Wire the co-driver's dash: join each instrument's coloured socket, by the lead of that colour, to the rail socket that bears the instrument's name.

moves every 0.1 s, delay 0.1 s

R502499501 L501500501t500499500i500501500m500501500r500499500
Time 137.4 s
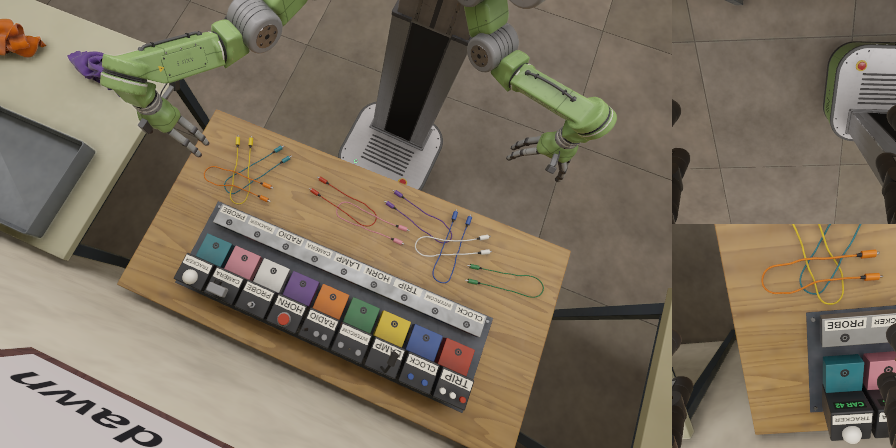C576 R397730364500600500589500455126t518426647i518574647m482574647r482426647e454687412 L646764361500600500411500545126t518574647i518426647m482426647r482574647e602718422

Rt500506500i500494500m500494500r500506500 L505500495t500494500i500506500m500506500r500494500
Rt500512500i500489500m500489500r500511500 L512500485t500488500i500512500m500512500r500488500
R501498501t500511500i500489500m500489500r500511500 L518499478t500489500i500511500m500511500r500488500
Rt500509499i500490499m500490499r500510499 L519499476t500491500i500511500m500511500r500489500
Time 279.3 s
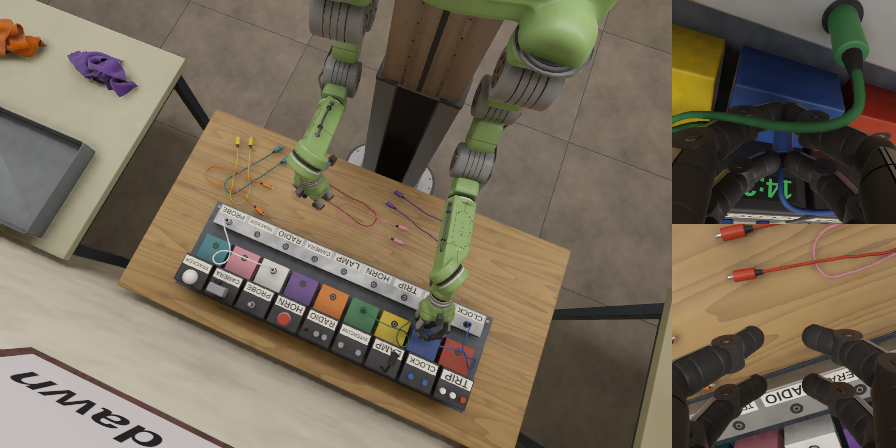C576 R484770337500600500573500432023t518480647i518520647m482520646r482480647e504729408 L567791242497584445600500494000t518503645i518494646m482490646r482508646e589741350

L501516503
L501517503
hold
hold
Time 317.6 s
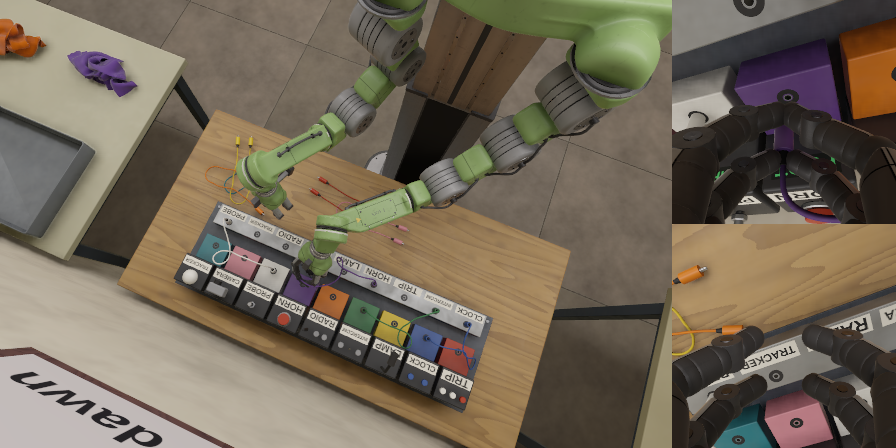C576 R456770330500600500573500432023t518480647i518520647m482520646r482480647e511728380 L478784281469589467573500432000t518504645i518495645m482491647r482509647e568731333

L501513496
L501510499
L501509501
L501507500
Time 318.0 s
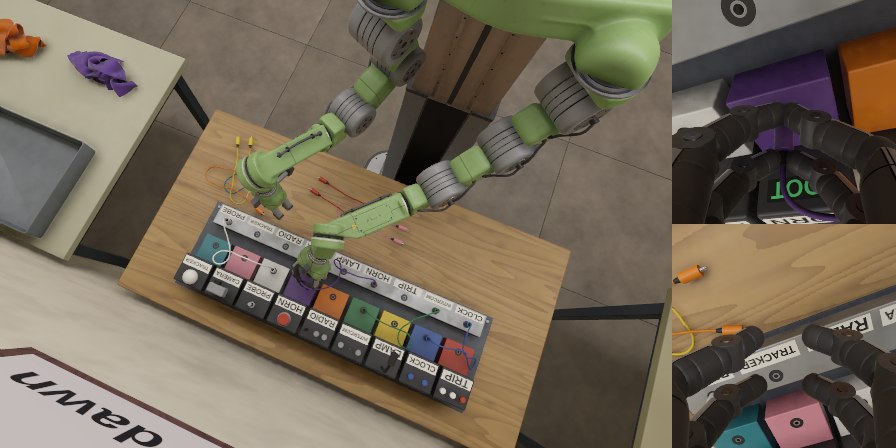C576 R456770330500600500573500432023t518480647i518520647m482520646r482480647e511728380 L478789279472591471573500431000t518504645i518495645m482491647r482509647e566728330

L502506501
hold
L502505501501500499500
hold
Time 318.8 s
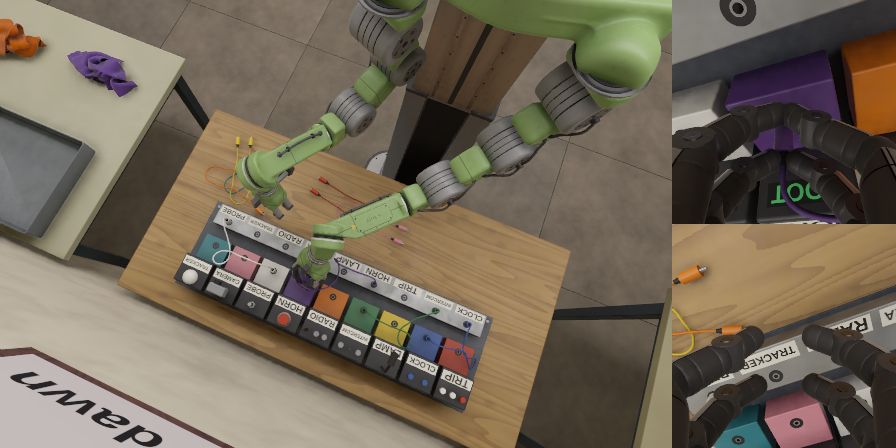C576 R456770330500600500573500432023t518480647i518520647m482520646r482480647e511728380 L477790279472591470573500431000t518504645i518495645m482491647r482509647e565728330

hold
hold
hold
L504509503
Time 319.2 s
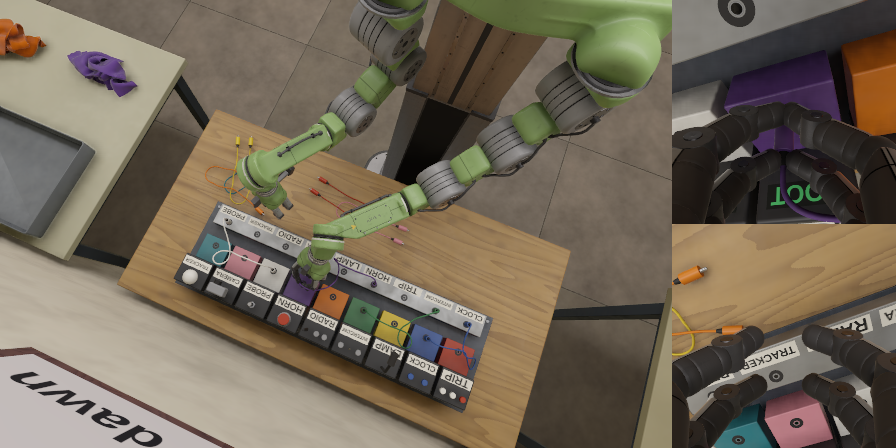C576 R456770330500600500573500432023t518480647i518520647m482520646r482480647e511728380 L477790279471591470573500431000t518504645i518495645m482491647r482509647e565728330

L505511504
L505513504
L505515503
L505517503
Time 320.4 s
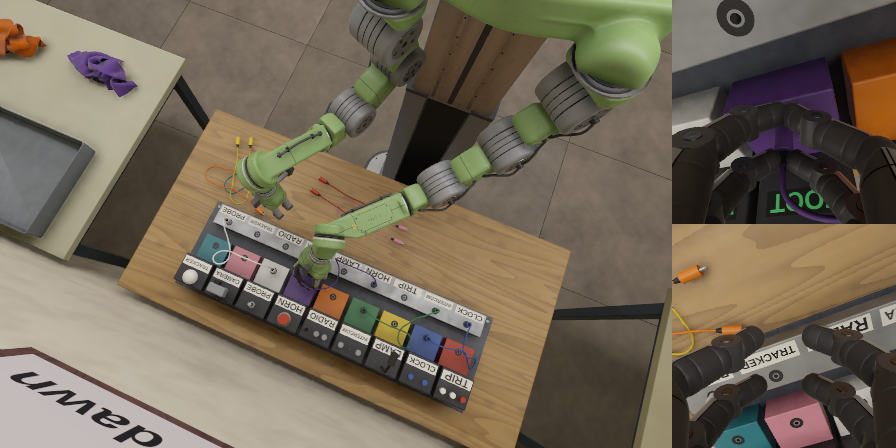C576 R456770330500600500573500432023t518480647i518520647m482520646r482480647e511728380 L478792279472591470573500431000t518504645i518495645m482491647r482509647e566729331

Lm500539472
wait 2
Lt500476485i500534476m500539473r500461473
Lt500483490i500526484m500530481r500469481
Lt500497497i500507495m500511493r500488493
Lt500508501i500493501m500497499r500503499
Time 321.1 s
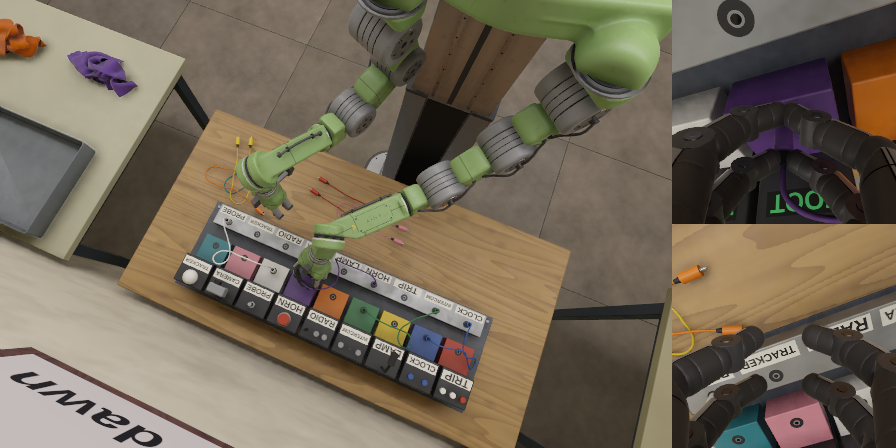C576 R456770330500600500573500432023t518480647i518520647m482520646r482480647e511728380 L478792279472591470573500431000t518505645i518495645m482491647r482509647e566729331

Lt500508501i500492501m500495499r500505499
Lm500495500r500505500
Li500496501r500504500
Lm500499501
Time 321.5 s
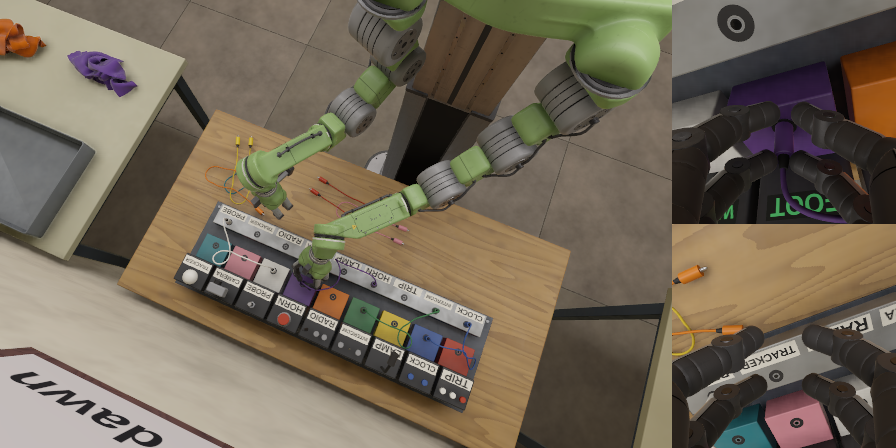C576 R456770330500600500573500432023t518480647i518520647m482520646r482480647e511728380 L478792280472592471573500431008t518513646i518488646m482487646r482513646e566729331

L502497501t500504500i500496500m500497500r500505500
L506490505t500507500i500493500m500494500r500509500
L511482510501500500500r500509500
L513476513504500496500r500507500
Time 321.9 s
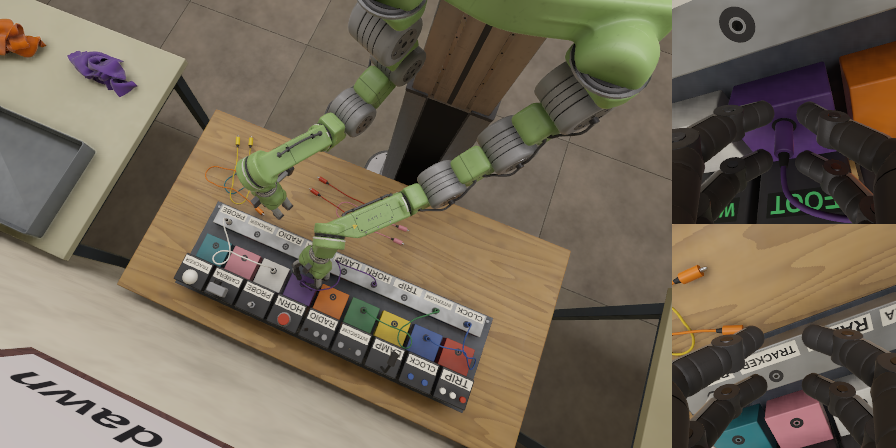C576 R456770330500600500573500432023t518480647i518520647m482520646r482480647e511728380 L479790281472592471573500431016t518517646i518484646m482484646r482518646e567730331

L512473513508500492500r500502500
L511471511512500489500r500498500
L510471510514500487500
L510471509513500487500r500497500
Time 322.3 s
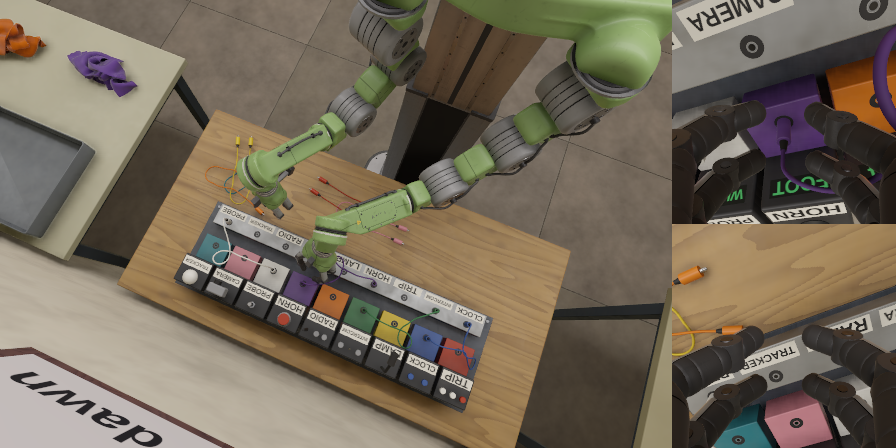C576 R456770330500600500573500432023t518480647i518520647m482520646r482480647e511728380 L484780286481596480573500431024t518520646i518480646m482480647r482523646e566727331

L510473509511500489500
L508482506507500493500
hold
R502499501 L502498502
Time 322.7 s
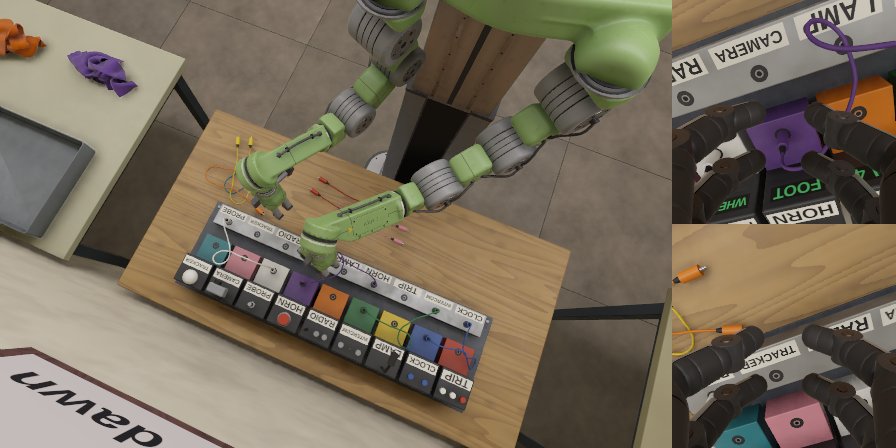C576 R456770330501600500573500432023t518480647i518520647m482520646r482480647e511728380 L488771289494600494573500431024t518520646i518480646m482480647r482520646e560718327

hold
hold
hold
hold
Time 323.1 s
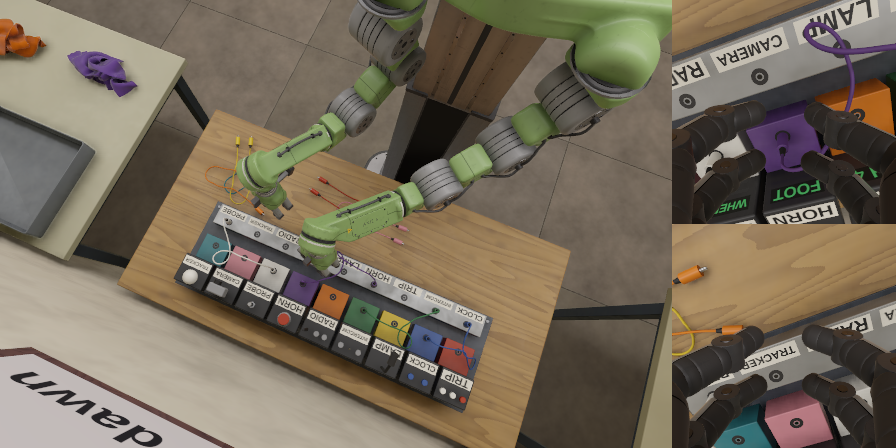C576 R456770330500600500573500432023t518480647i518520647m482520646r482480647e511728380 L488770289495600495572500431024t518520646i518480646m482480647r482520646e560717326

B498497500
B492489500
B483476500
L500499504500500500500 B475464500
L497498507 B469454499
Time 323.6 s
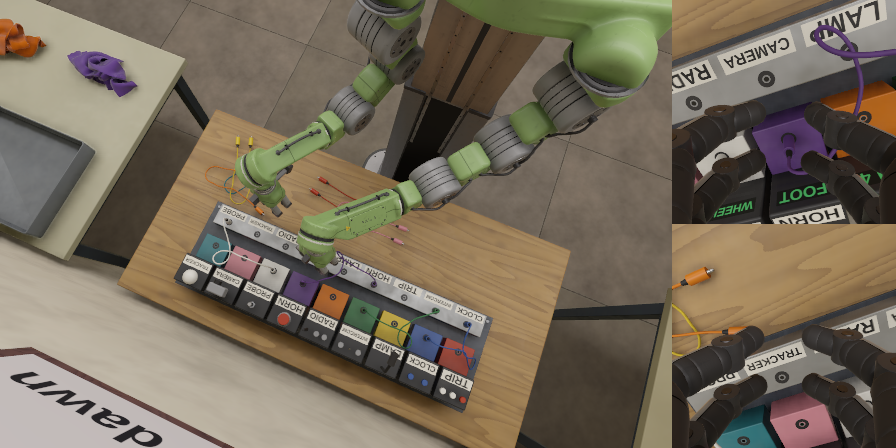C576 R454770333500600500573500432023t518480647i518520647m482520646r482480647e508728385 L486771292495600496573501431024t518520646i518480646m482480647r482520646e557717331

B466450499
B466449499
B468453500
B473461500
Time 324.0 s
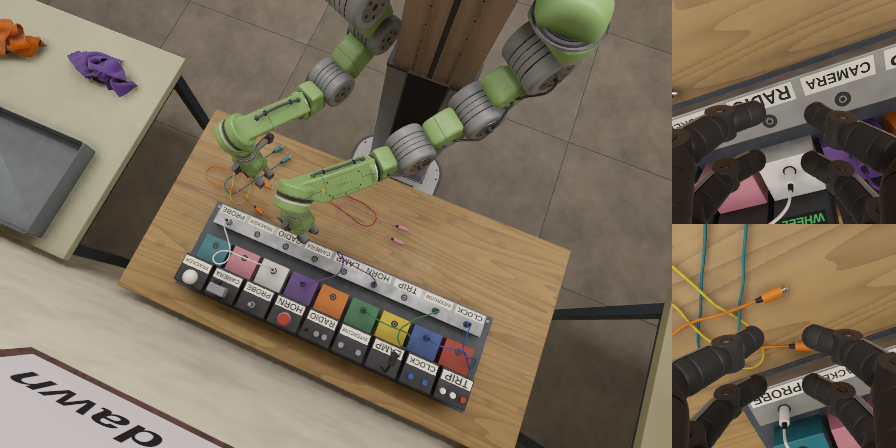C576 R440770356501600499573499432023t518480647i518520647m482520646r482480647e496728405 L471770315495600495572500431024t518520646i518480646m482480647r482520646e544717351

B481472500
B490485499
hold
L503500497
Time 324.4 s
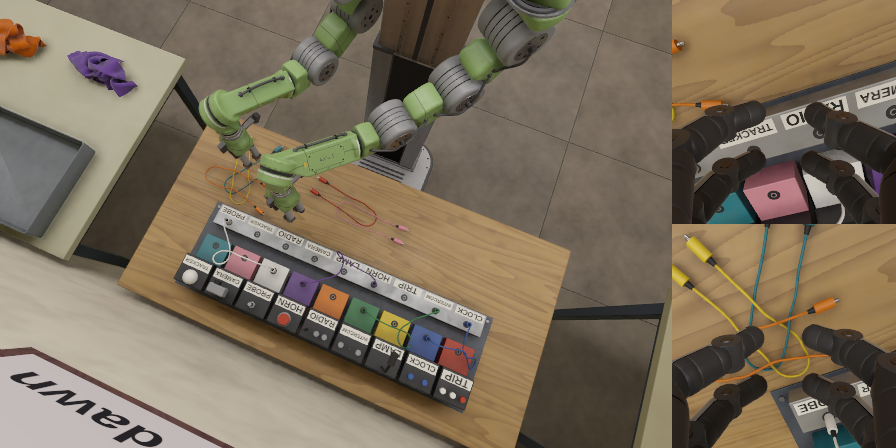C576 R431770369501600499573499432023t518480647i518520647m482520646r482480647e487728417 L463770328495600495572500431024t518520646i518480646m482480647r482520646e536717364

hold
hold
hold
hold
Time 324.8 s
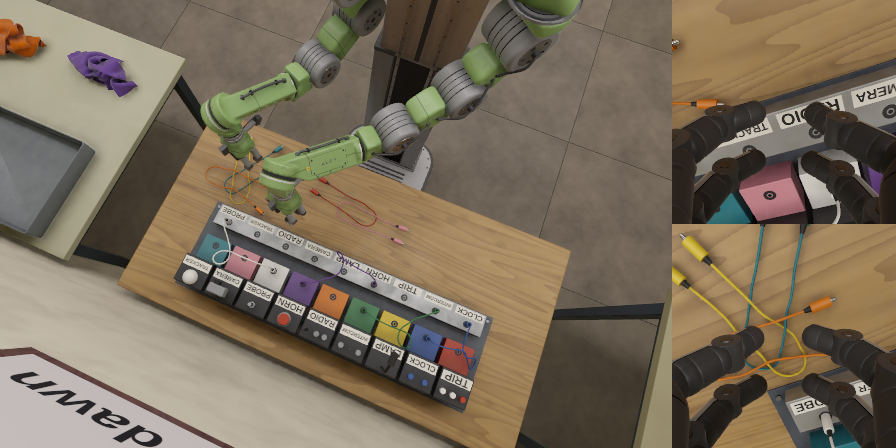C576 R432770367500600500573500432023t518480647i518520647m482520646r482480647e487728417 L464770326495600496572501431024t518520646i518480646m482480647r482520646e536717363

hold
hold
hold
L505502503503495498500
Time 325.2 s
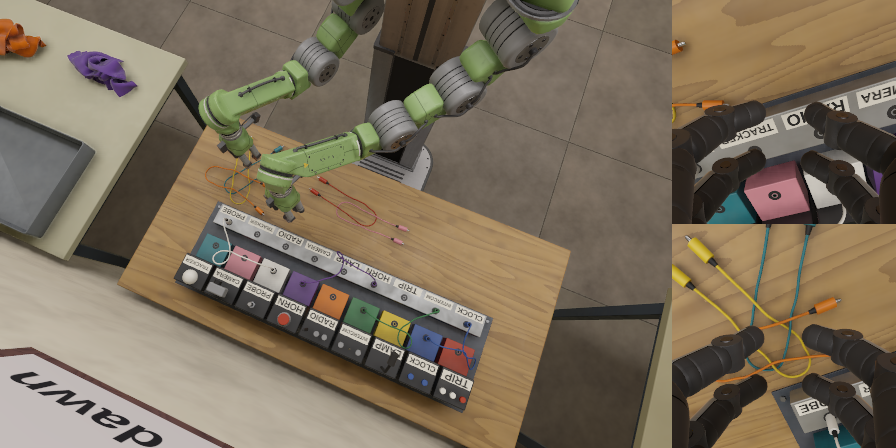C576 R431770369501600500573499431023t518480647i518520647m482520646r482480647e487728418 L463770328495600495572500431024t518520646i518480646m482480647r482520646e536717364

L507504509505489495500
L507505512507486494500
L507505511509484494500
L507505510510483495500
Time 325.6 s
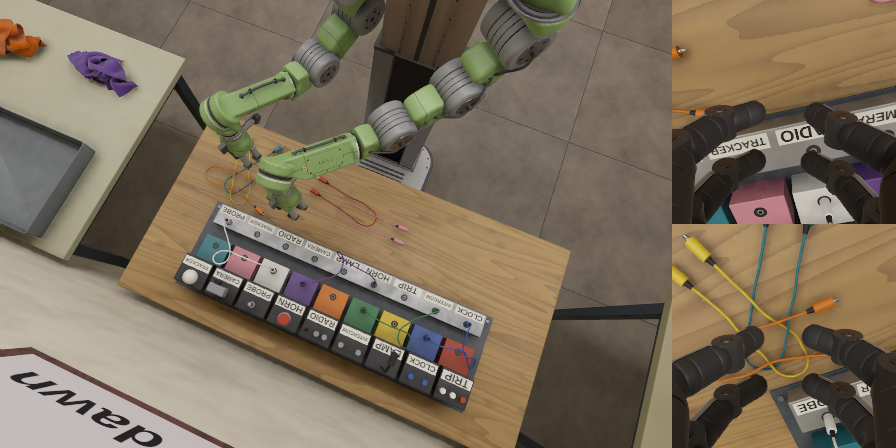C576 R432770368500600500573500432023t518480647i518520647m482520646r482480647e487728418 L466772330501600501580500440024t518520646i518480646m482480647r482520646e534715363

L508506509510483495500
L509506509510484495500
L509506509510484496500
R501499501 L508505509511484497500
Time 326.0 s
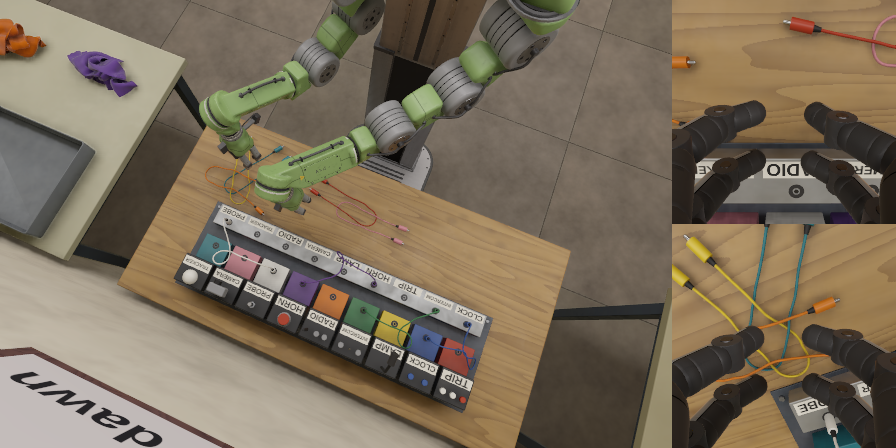C576 R432770368500600500573500432023t518480647i518520647m482520646r482480647e487728418 L468775334507598516592500461024t518520646i518480646m482480647r482520646e533711360

L509506509511483497500
L509506508511483498500
L510507508511484498500
L510506507511484499500
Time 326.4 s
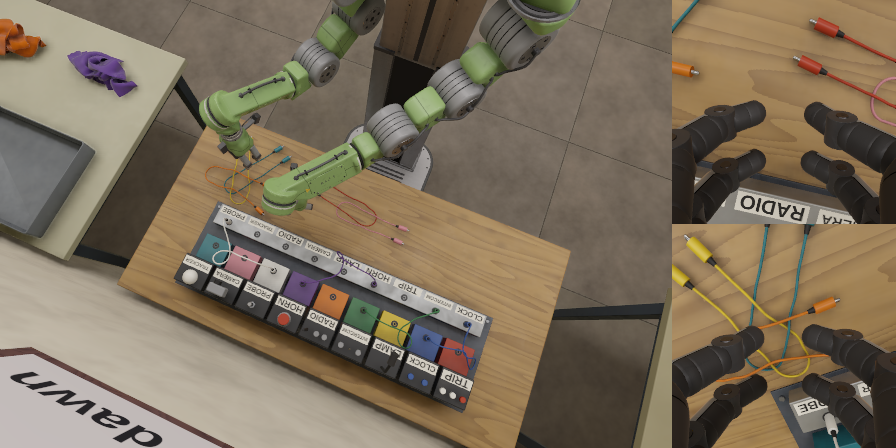C576 R432770368500600500573499431023t518480647i518520647m482520646r482480647e487728418 L471778338505595532599500484024t518520646i518480646m482480647r482520646e534710357

L510507508511484500500
L510506508511483501500
L510506508511483501500
L510507508511484502500
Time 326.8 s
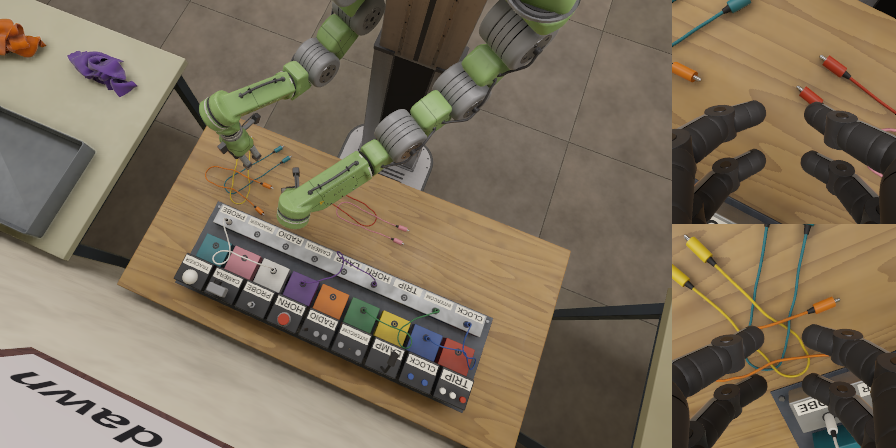C576 R432770368500600500573500432023t518480647i518520647m482520646r482480647e487728418 L474780341496588547600500508024t518520646i518480646m482480647r482520646e540713355

L510508508511484503500
L511508507511484503500e523519503
L511508507511483504500
L511508508511483504500
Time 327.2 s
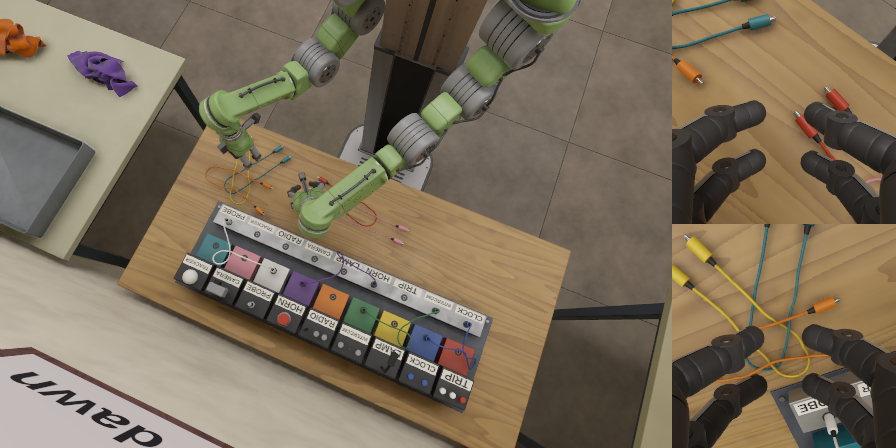C576 R432770368500600500573499432023t518480647i518520647m482520646r482480647e487728418 L477783345482580557595500531024t518520646i518480646m482480647r482520646e549719356

L511508507510484505500
L511509507510484506500
L511510507510484506500
L511511507509483507500
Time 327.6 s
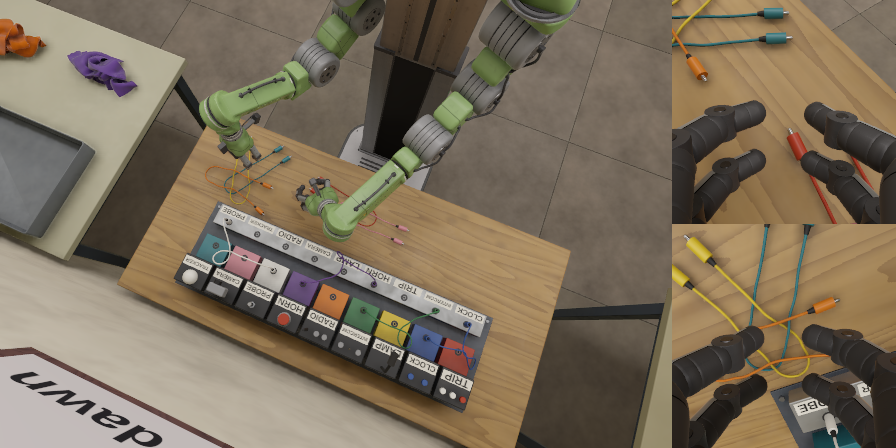C576 R432770368501600500573499432023t518480647i518520647m482520646r482480647e487728418 L481787347462569562585500552024t518520646i518480646m482480647r482520646e560727361

L510511507508483507500
L510513506508483508500
L509513505508484508500
L508514504507486508500
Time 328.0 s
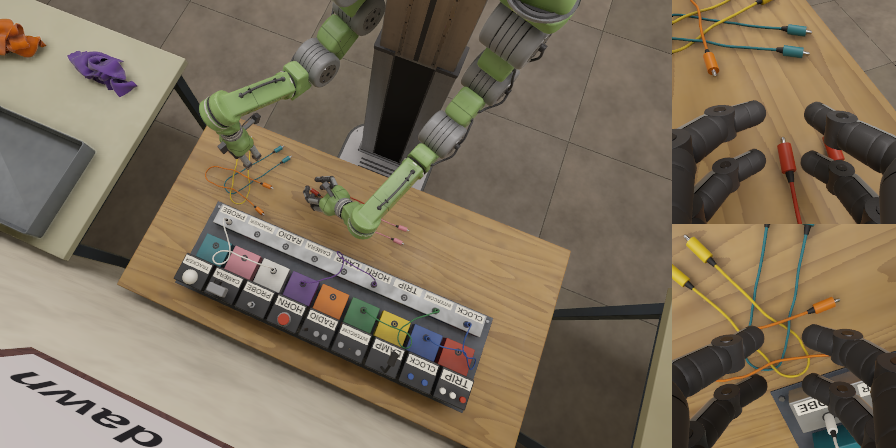C576 R432770368500600500573499432023t518480647i518520647m482520646r482480647e487728418 L484791350442557558570500571024t518520646i518480646m482480647r482520646e571734368

L506514503505488507500
L504509502503492504500
hold
hold
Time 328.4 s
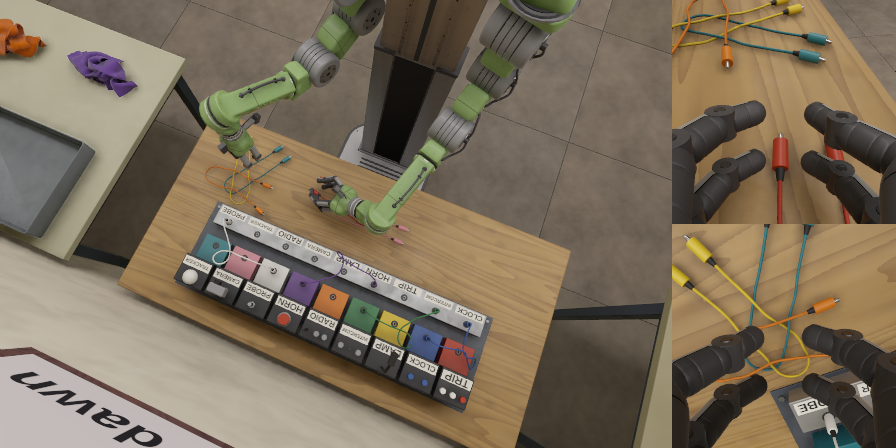C576 R432770368500600500573500432023t518480647i518520647m482520646r482480647e487728417 L486796351428547551557499582024t518520646i518480646m482480647r482520646e578739374

hold
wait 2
L500499501
hold
L500499501
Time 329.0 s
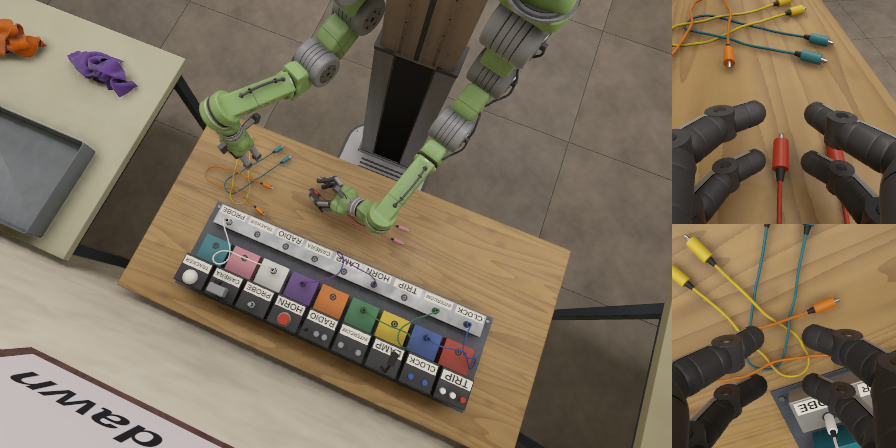C576 R432770368500600500573500432023t518480647i518520647m482520646r482480647e487728417 L486796351428547551557499582024t518520646i518480646m482480647r482520646e578739374

hold
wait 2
L499507501t500496500i500503500m500504500r500497500
L498514502t500494498i500509497m500510497r500491497
L498517502t500499500i500501500m500502500r500499500
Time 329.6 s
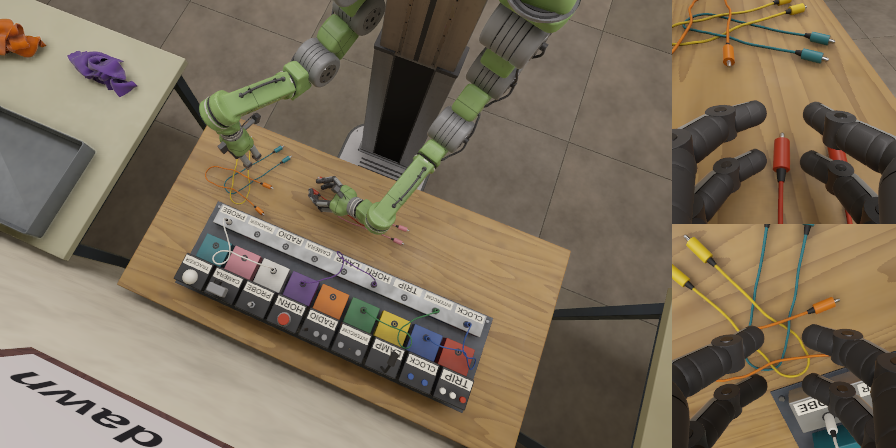C576 R432770368500600500573500432023t518480647i518520647m482520646r482480647e487728417 L485798351428547551557499582020t518518646i518482646m482482646r482519646e577739374

L499515501t500496499i500505499m500506498r500495499
L500512501t500489496i500515494m500515494r500485495
L501509501t500499500i500501500m500501500r500500501
L501505501t500504502i500494503m500494503r500505503
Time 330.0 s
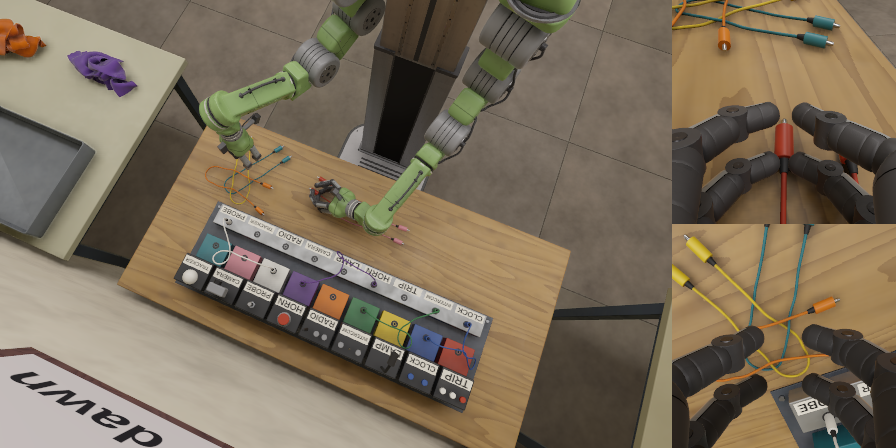C576 R432770368500600500573500432023t518480647i518520647m482520646r482480647e487728417 L485804351428547551557499582001t518510644i518493643m482491643r482510644e575740372

Lt500507503i500490504m500491504r500507503
L501501501500501500500r500506502
Lt500498501i500502501m500499502r500501502
L501501501500500500500t500496500i500504500m500503501r500497501
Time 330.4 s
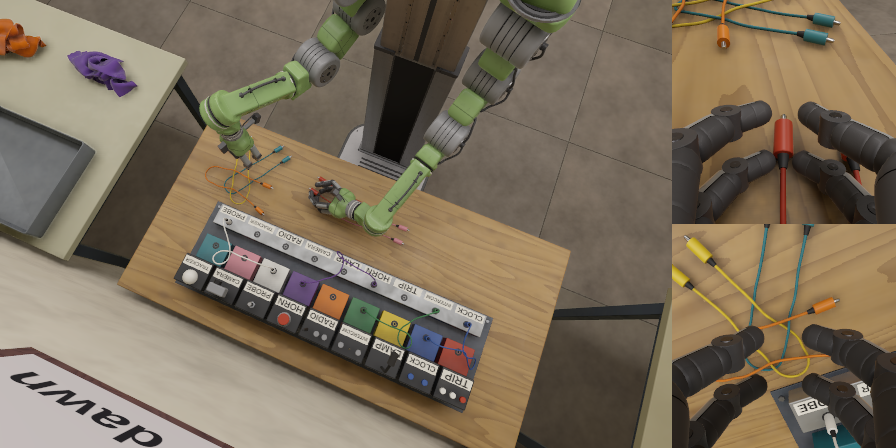C576 R432770368500600500573500432023t518480647i518520647m482520646r482480647e487728417 L485804351428547551558500582016t518516646i518484646m482487646r482514646e575740371

Lt500495500i500505500
Lt500495500i500506500m500505500r500494500
Lt500495500i500505500m500506500r500494500
Lt500495500i500505500m500506499r500493499
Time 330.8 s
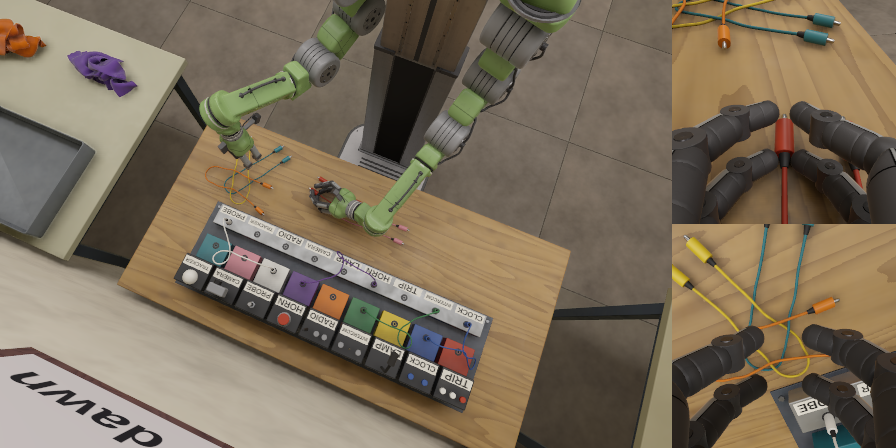C576 R432770368500600500573500432023t518480647i518520647m482520646r482480647e487728417 L485804351428547551557500582004t518510647i518490647m482489647r482513647e575740371

Lt500495500i500505500m500501499r500498499
Lt500494497i500509496m500511495r500488495
Lt500486492i500522488m500524487r500475487
Lt500484490i500525484m500527484r500471484
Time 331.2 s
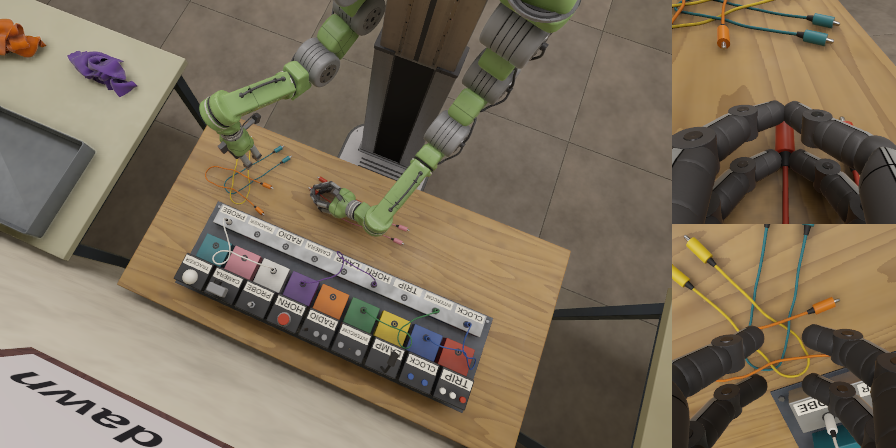C576 R432770368500600500573500432023t518480647i518520647m482520646r482480647e487728417 L485804351428547551558499582000t518506646i518494647m482492646r482511647e575740371

L501500501t500483491i500525485m500527485r500470484
L501494501t500476485i500535475m500538474r500459473
L500486501499500499500i500535475
L499479501496500496500m500538473
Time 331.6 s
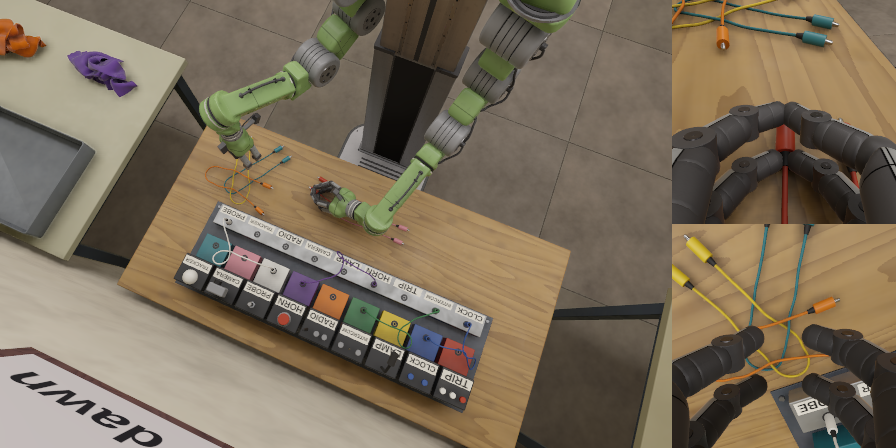C576 R432770368500600500573500432023t518480647i518520647m482520646r482480647e487728417 L485803351428547551557499582000t518504645i518495646m482492647r482510647e575740372

L499477502493501491500t500476485
L498476503491500487500
L498476503490500485500
L498477503490500486500
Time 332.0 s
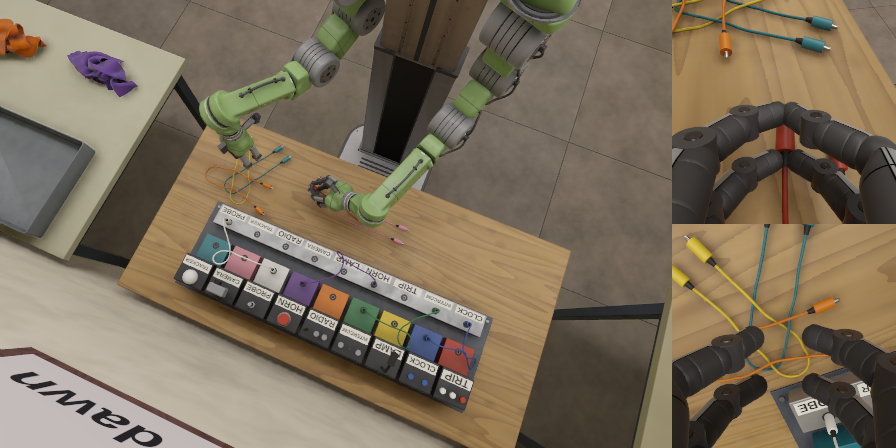C576 R432770368500600500573500431023t518480647i518520647m482520646r482480647e487728417 L484794352436562545557500582000t518504645i518495645m482492647r482510647e577737376

L498479501492500488500
L499486501495500493500
hold
hold
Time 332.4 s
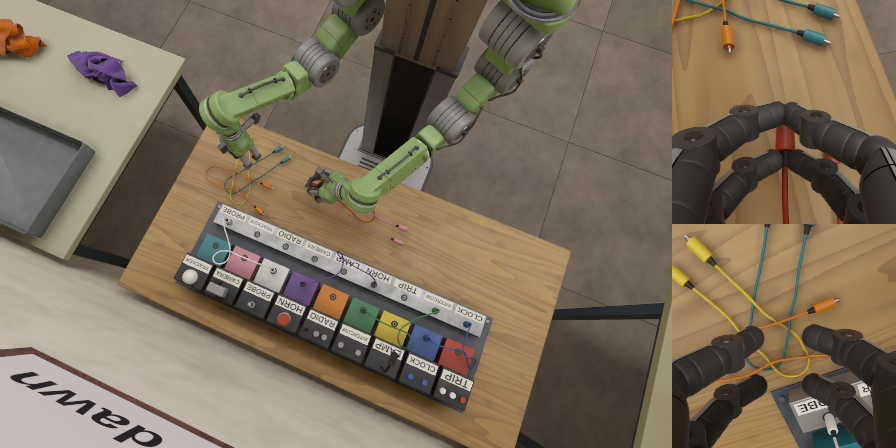C576 R432770368500600500573500432023t518480647i518520647m482520646r482480647e487728417 L484788352445574539557500582000t518504645i518495645m482492647r482510647e577733378

hold
L505487493500497501500
L510474485501493501500
L514464479501490502500
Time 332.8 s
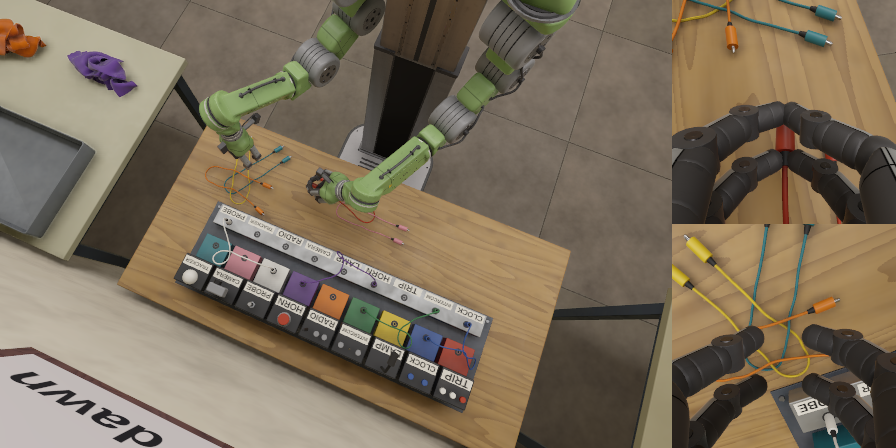C576 R432770368500600500573500432023t518480647i518520647m482520646r482480647e487728417 L484785350443574537555500584000t518504645i518495646m482492647r482510647e577733378

L516460477501489503500
L517457475501488503500
L518456474502487503500
L517456474502487503500
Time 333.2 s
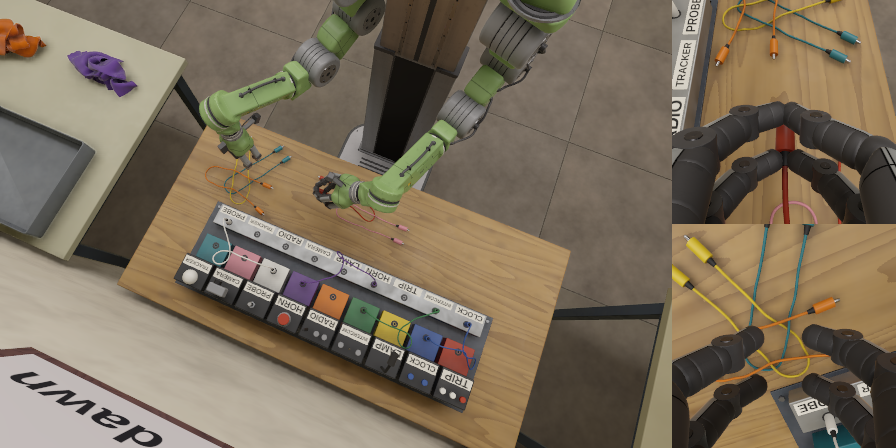C576 R432770368500600500573500431023t518480647i518520647m482520646r482480647e487728417 L491768340436571528540500591000t518504645i518495645m482492647r482510647e582730380

L517456475501488502500
L516455476501488502500
L516454476501487502500e503490498
L515453478500487503500e502491497
